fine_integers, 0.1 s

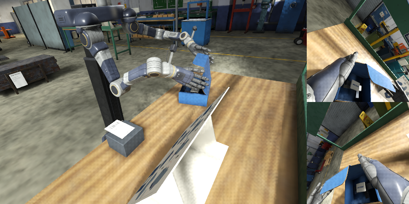R 604 -128 212, 8 97 -22, 89 -17 -41, 28, tips 55 104 74, 27 141 100, 4 154 102, -17 146 95, -40 122 87. L 602 135 213, 11 -97 -22, -89 -19 41, 28, tips 56 -104 74, 26 -141 100, 4 -152 104, -18 -146 96, -39 -120 89. Base. Camera 743 -905 521, -37 77 -53, 92 38 -8
60435,-12823,21206,-16301,-9392,-8582,2837,5526,10383,7420,2654,14084,10035,404,15357,10215,-1733,14650,9519,-3960,12175,8692,60156,13466,21313,16457,-9225,8753,2780,5556,-10375,7423,2642,-14144,9968,386,-15165,10450,-1767,-14589,9625,-3933,-12013,8875,0,0,0

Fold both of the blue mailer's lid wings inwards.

58332,-12026,21051,-16256,-9377,-8550,2814,5528,10380,7423,2639,14312,9716,397,15354,10220,-1721,14488,9713,-3965,12368,8401,58021,12501,21137,16407,-9231,8719,2775,5622,-10398,7374,2666,-14350,9593,473,-15364,10050,-1773,-14443,9768,-4012,-12318,8474,9,-2,-2
